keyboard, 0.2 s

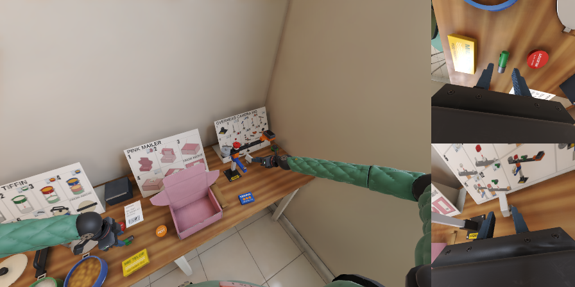R 263 790 678, -64 53 56, 76 34 55, 36. L -421 789 214, 12 99 7, -52 0 85, 40. Base. Camera 864, 0 69 72, 100 0 0

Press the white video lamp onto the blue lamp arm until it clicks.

-
